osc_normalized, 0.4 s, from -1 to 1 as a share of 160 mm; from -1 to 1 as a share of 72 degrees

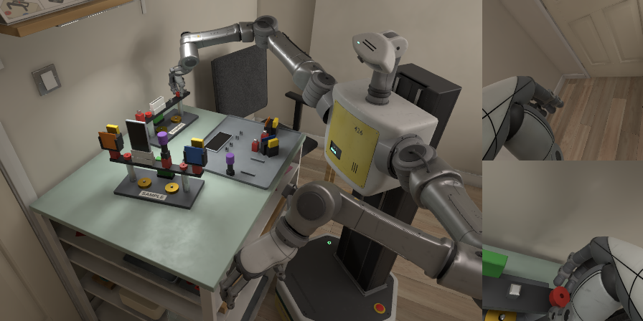R 500 -766 139, -1 1 -100, 29 -96 -1, 28, tips 15 29 133, 26 73 135, 6 73 135, -10 44 65. L 602 339 234, 0 0 -100, -100 0 0, 104, tips 9 10 133, 25 -112 135, 6 -113 135, -11 -113 131. Base. Camera 785 713 872, -30 -74 -61, -93 38 0

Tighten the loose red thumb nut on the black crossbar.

[-0.001, 0.001, -0.003, -0.002, 0.000, 0.425, 0.89, 0.009, 0.079, -0.020, -0.006, -0.033, -0.009, 0.002, -0.045, -0.014, 0.000, 0.000, 0.014, 0.000, 0.000, 0.000, 0.000, 0.000, 0.000, -1.00, 0.000, 0.000, 0.000, 0.000, 0.000, 0.000, 0.000, 0.000, 0.000, 0.000, 0.000, 0.000, 0.000, 0.000, 0.000]
